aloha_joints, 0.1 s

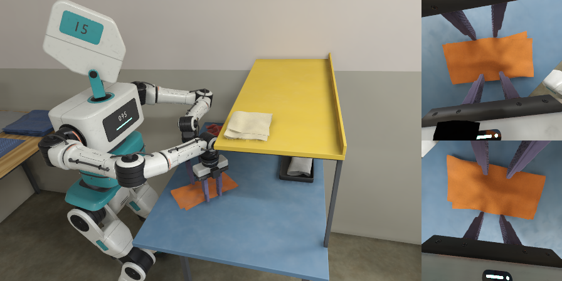R joints 88 7 -97 73 92 -82 -75, 488 15 23, -3 2 -100, 62 79 0, 46. L joints 73 34 -81 119 72 -91 44, 390 87 29, 10 -8 -99, -62 -79 0, 44. Torso joints 290. Base. Camera 887 -815 841, -36 77 -52, 92 37 -9
[1.267, 0.602, -1.408, 2.069, 1.260, -1.587, 0.766, 0.35, 1.538, 0.113, -1.700, 1.279, 1.613, -1.426, -1.315, 0.36, 0.290, 0.000, 0.000, 0.000]

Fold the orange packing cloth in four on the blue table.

[1.267, 0.602, -1.407, 2.070, 1.260, -1.587, 0.766, 0.35, 1.541, 0.113, -1.698, 1.286, 1.614, -1.428, -1.306, 0.38, 0.290, 0.000, 0.000, 0.000]
